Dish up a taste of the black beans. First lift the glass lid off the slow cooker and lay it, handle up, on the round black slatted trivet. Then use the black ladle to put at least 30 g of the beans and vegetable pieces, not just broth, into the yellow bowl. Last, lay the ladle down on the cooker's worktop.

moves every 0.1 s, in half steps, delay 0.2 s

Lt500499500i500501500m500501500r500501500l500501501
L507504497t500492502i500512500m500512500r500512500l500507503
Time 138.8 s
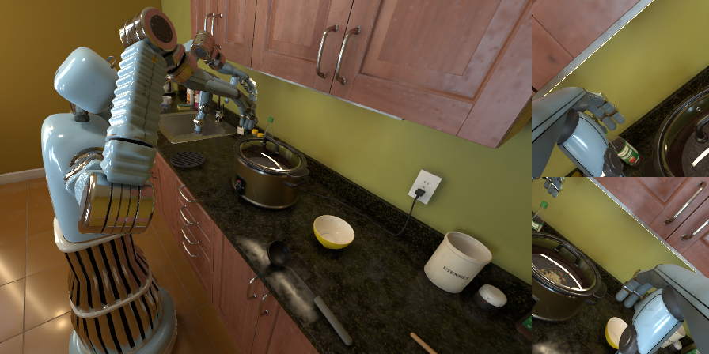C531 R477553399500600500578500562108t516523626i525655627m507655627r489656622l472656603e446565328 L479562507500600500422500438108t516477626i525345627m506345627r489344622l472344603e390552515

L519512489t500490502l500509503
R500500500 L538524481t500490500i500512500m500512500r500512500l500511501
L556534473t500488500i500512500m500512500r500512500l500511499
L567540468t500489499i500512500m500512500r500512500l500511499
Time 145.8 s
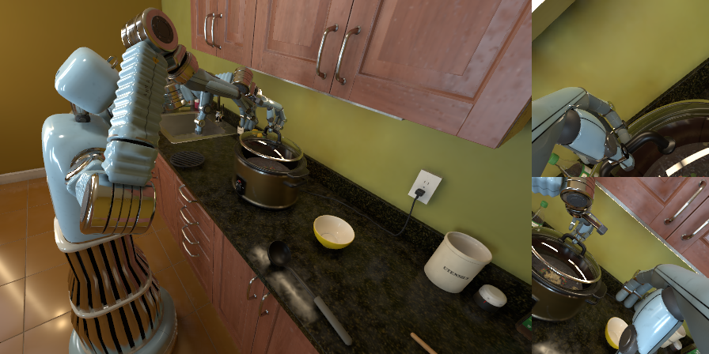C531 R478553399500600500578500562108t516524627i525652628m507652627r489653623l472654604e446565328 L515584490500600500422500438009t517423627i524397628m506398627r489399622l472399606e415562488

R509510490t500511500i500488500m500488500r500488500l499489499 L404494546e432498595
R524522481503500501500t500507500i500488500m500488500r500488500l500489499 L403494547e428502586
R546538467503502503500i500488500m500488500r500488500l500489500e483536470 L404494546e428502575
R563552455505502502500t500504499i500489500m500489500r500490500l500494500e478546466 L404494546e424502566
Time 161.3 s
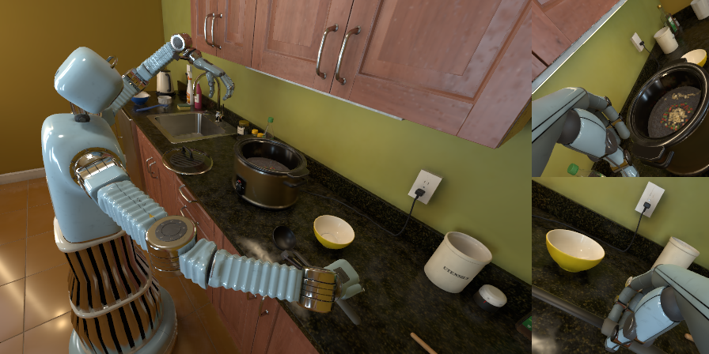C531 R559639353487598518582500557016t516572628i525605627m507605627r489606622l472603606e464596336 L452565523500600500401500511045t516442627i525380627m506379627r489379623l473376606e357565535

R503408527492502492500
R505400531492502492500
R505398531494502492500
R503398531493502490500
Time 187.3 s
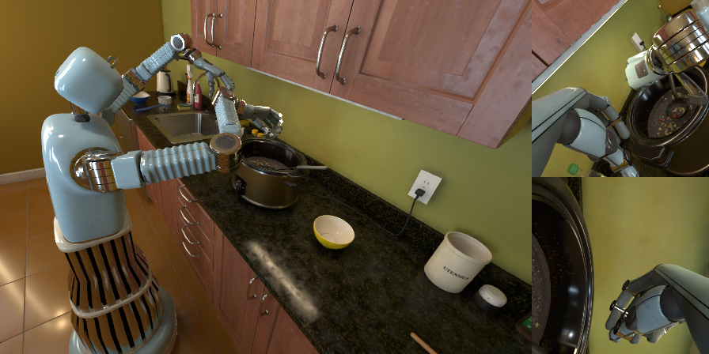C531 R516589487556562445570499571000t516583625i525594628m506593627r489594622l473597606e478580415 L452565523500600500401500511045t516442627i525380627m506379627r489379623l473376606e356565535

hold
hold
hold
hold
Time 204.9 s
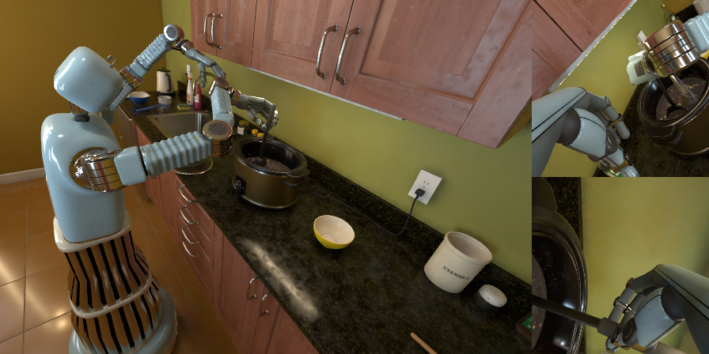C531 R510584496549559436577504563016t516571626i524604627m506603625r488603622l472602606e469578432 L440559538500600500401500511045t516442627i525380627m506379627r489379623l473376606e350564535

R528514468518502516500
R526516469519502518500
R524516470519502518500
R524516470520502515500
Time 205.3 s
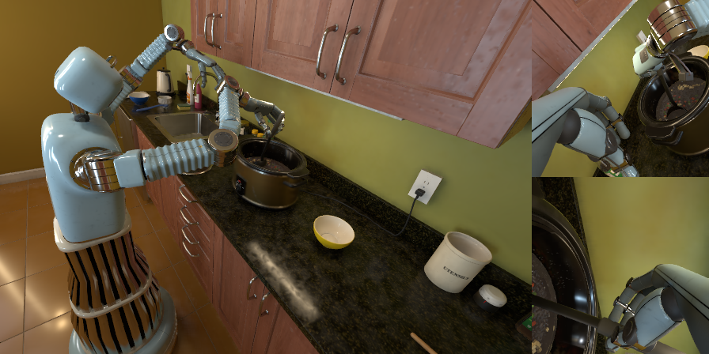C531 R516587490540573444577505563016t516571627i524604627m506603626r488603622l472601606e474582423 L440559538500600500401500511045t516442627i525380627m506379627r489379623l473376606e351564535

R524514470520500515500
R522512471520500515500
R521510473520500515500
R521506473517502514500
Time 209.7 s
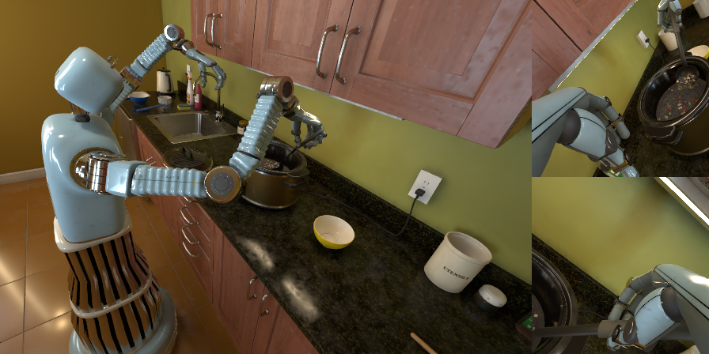C531 R539577443497600499582503557013t515574626i524605627m506600626r488601622l472600605e482587382 L441559538500600500401500511045t516442627i525380627m506379627r489379623l473376606e351564535

hold
hold
hold
hold
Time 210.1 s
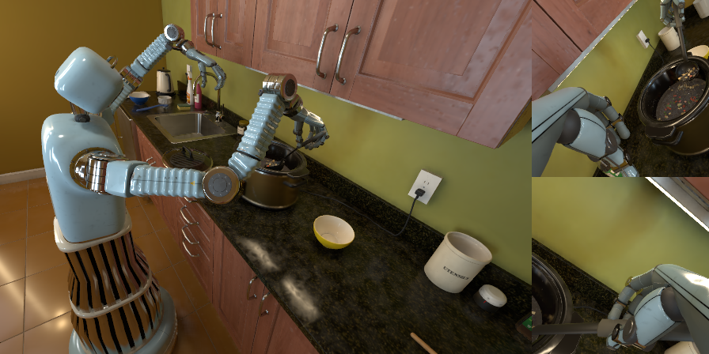C531 R539575439495600501584504555012t516574626i525605627m506599626r489599621l473600606e482586380 L440559538500600500401500511045t516442627i525380627m506379627r489379623l473376606e351564535

Rr500499500l499500500
hold
hold
hold
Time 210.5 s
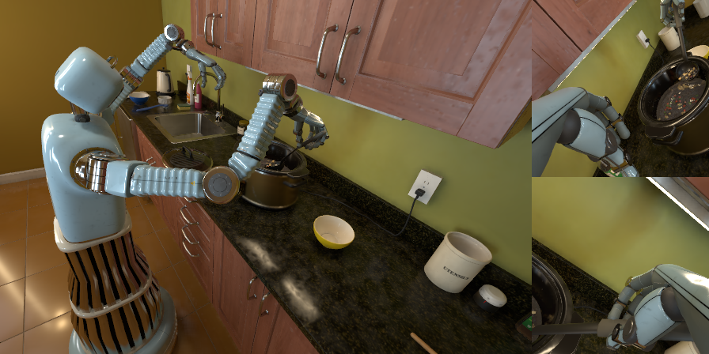C531 R539575439495600501584504555012t516574626i525605627m506599626r489598621l472600606e482586380 L440559538500600500401500511045t516442627i525380627m506379627r489379623l473376606e351564535

hold
Rr500499500
hold
R501498497503500501500
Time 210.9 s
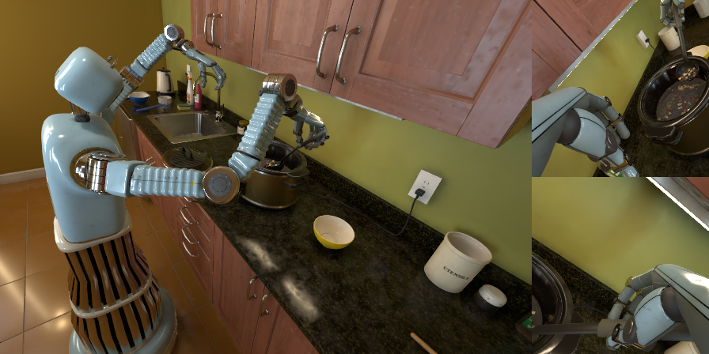C531 R539575439495600501584504555012t516574626i525605627m506599626r489598621l472600606e482586380 L440559538500600500401500511045t516442627i525380627m506379627r489379623l473376606e351564535

R504498494506502504500
R507500490508504509500
R508502488512506512500
R509504485515506513500
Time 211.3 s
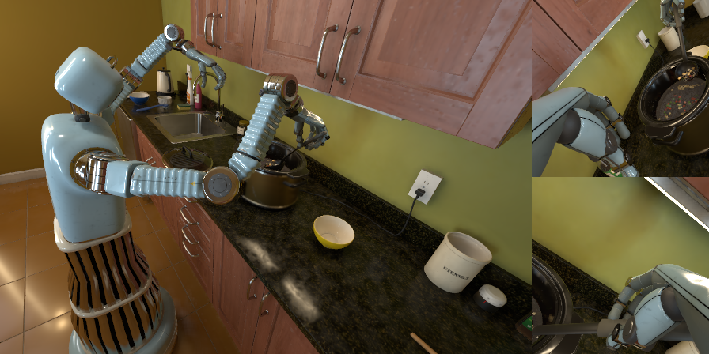C531 R539575439493600503584504554012t516574626i525605627m506599626r489597621l472600606e482586379 L440559538500600500401500511045t516442627i525380627m506379627r489379623l473376606e351564535

R510504483516506517500
R510504483517508519500
R509504481516508517500
R507506477517508514500
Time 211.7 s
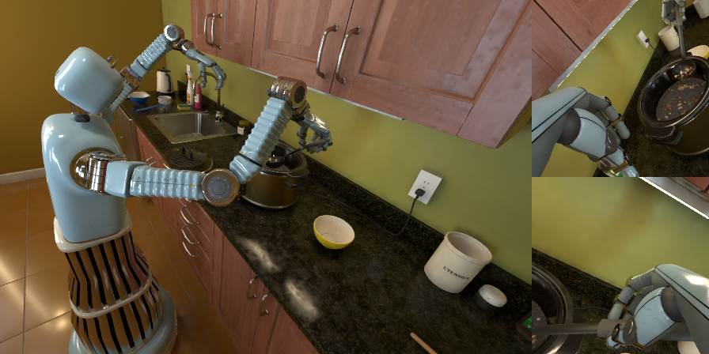C531 R541576436483598514586508551012t516574626i525605627m506599626r489597621l472600606e482586379 L441559538500600500401500511045t516442627i525380627m506379627r489379623l473376606e351564535

R508504473518508516500
R507504471517508514500
R506502473516506512500
R505502481514504511500
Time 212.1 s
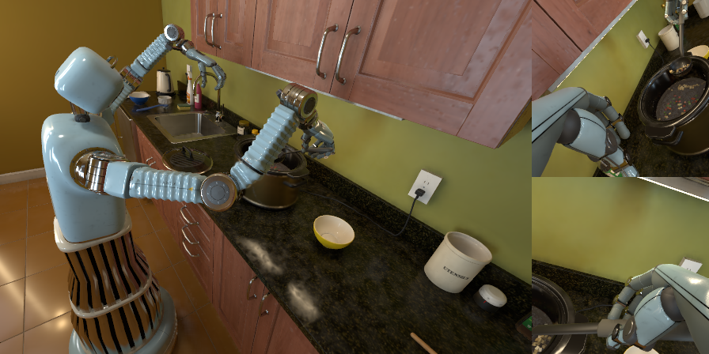C531 R543577432472592528587513547012t516574626i525605627m506599626r489597621l472600606e482588376 L440559538500600500401500511045t516442627i525380627m506379627r489379623l473376606e351564535

R501502487510504509500
R499502492
R499498498503502501500
hold
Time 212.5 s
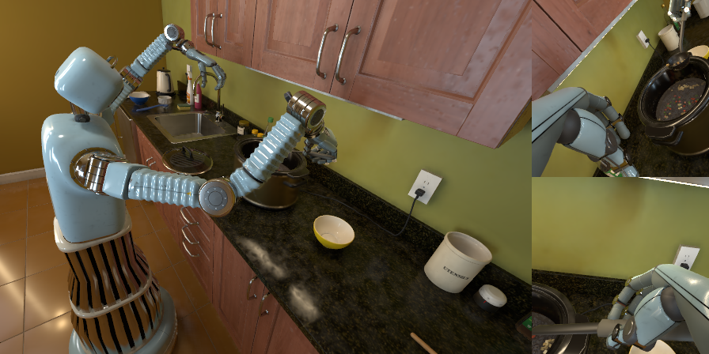C531 R544578428466586538588515545012t516574626i525605627m506599626r489597621l472600606e481590373 L441559538500600500401500511045t516442627i525380627m506379627r489379623l473376606e351564535

hold
hold
R499500498
hold
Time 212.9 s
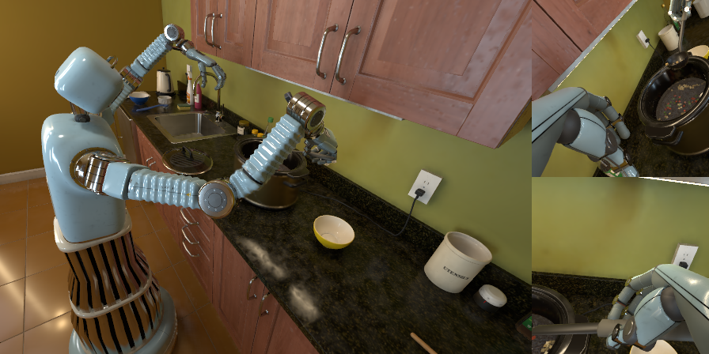C531 R544578428466585539588515544012t516574626i525605627m506599626r489597621l472600606e481590373 L440559538500600500401500511045t516442627i525380627m506379627r489379623l473376606e351564535

R499498498
R502498490501502502500
R506498480501506502500
R513498466500510500500
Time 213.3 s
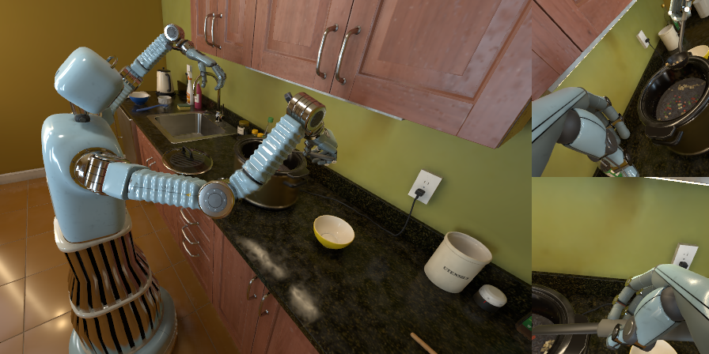C531 R544578428466585539588515545012t516574626i525605627m506599626r489597621l472600606e481590373 L441559538500600500401500511045t516442627i525380627m506379627r489379623l473376606e351564535

R519498454499514498500
R525498443498518501500
R527498436498520501500
R526496434499522498500
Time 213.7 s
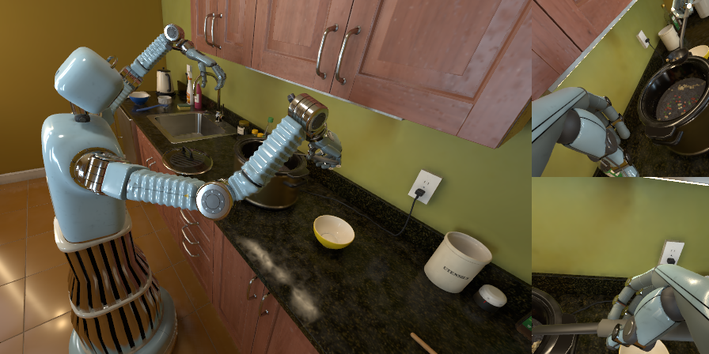C531 R547578421469586541591515538012t516574626i525605627m506599626r489597621l472600606e481589370 L441559538500600500401500511045t516442627i525380627m506379627r489379623l473376606e351564535

R528498433499522498500
R527498436498522501500
R526496439498524501500t504513496r500499500l500500499
R524496441497522499500
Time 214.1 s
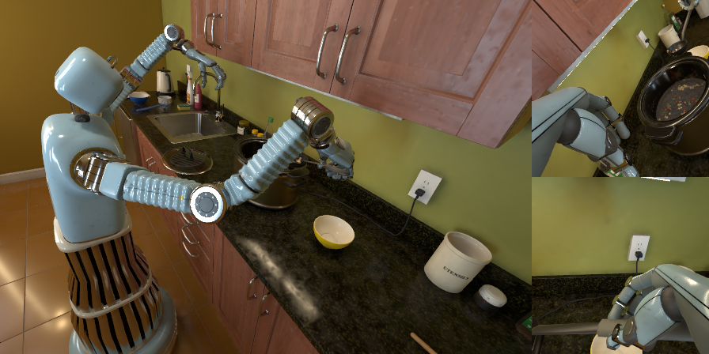C531 R554578407476586545596516523012t516574626i525605627m506599626r489597621l472600606e479587364 L441559538500600500401500511045t516442627i525380627m506379627r489379623l473376606e351564535

R526500440497522499500
R527504442499522498500
R526508445499520498500
R526518449498518501500
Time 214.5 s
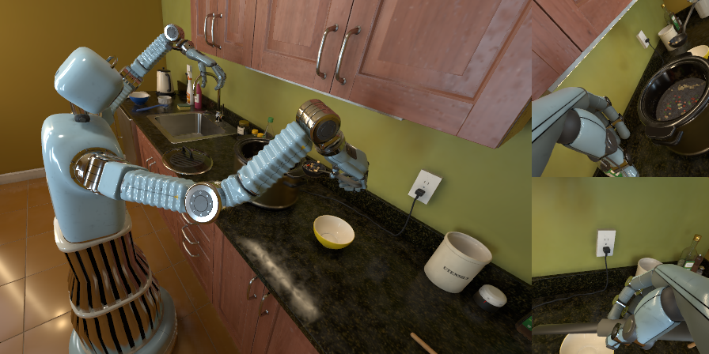C531 R560578393483587546599516505012t517574626i525606627m506599626r489596621l472600605e478585361 L440559538500600500401500511045t516442627i525380627m506379627r489379623l473376606e351564535

R526526454500516500500
R521532458499512498500
R518536462499510498500
R518542466500506500500
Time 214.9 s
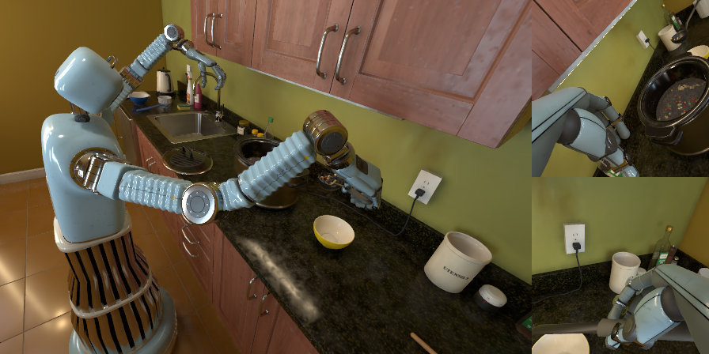C531 R567582382490587548598516492012t517574626i525606627m506599626r489596621l472600605e477585359 L440559538500600500401500511045t516442627i525380627m506379627r489379623l473376606e351564535

R516548471500504500500
R515552474
R513552475
R514554477
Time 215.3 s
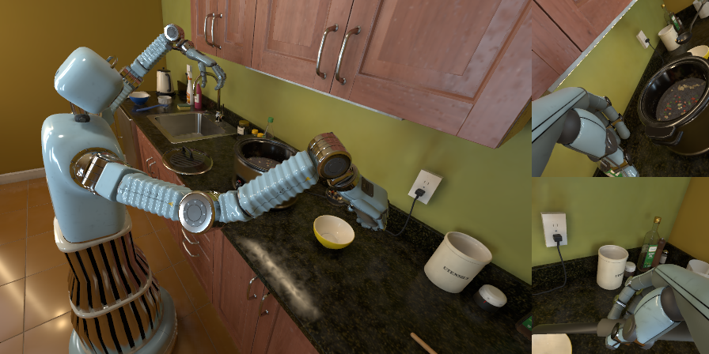C531 R571592374493588547598516486012t517574626i525606627m506599626r489596621l472600605e476589356 L441559538500600500401500511045t516442627i525380627m506379627r489379623l473376606e351564535

R514554477e494520487
R512554477500502500500
R510550478
R509540485
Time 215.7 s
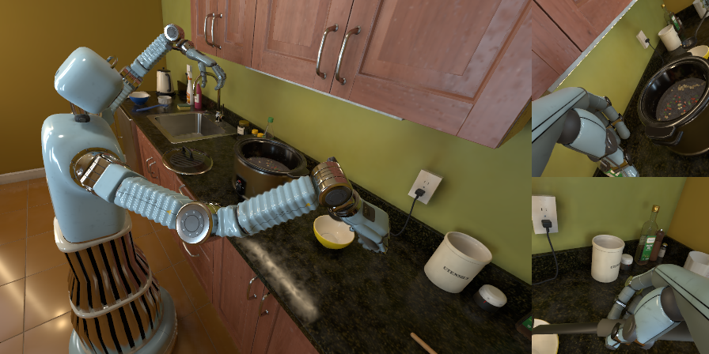C531 R574604369493588547598516486012t517574626i525606627m506599626r489596621l472600605e474594353 L441559538500600500401500511045t516442627i525380627m506379627r489379623l473376606e351564535

R506528489
R504512494
hold
R497498499
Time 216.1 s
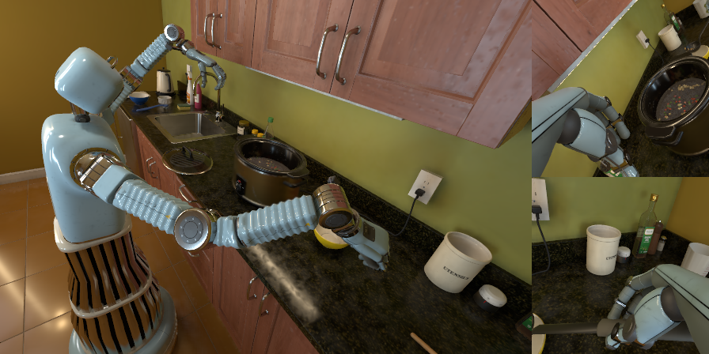C531 R577613365493588547598516486012t517574626i525606627m506599626r489596621l472600605e474598352 L441559538500600500401500511045t516442627i525380627m506379627r489379623l473376606e351564535

hold
hold
hold
hold
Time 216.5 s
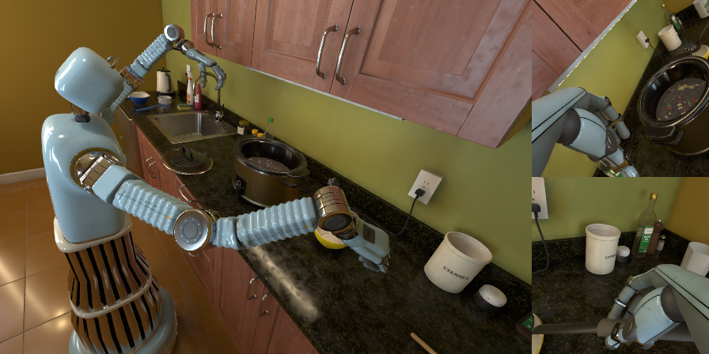C531 R577614365493588547598515485012t517574626i525606627m506599626r489596621l472600605e474598352 L441559538500600500401500511045t516442627i525380627m506379627r489379623l473376606e351564535

hold
R502490505497496497500
R507482510490492493500
R512472517483488490500
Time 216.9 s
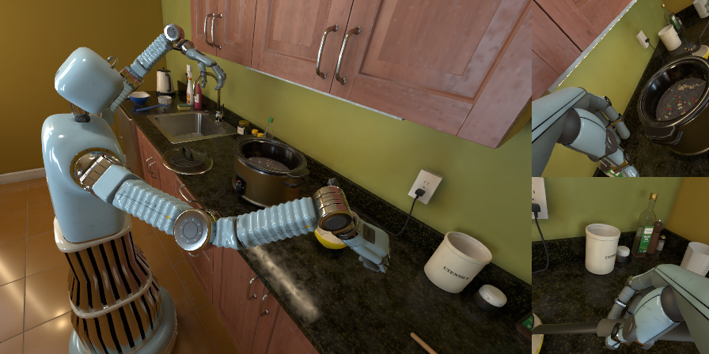C531 R577614365493588547598516485012t517574626i525606627m506599626r489596621l472600605e474598352 L441559538500600500401500511045t516442627i525380627m506379627r489379623l473376606e351564535

R514464522475484489500
R513462529474484485500t502512495i498485496l500499499
R512462532474484485500
R508464534475482487500
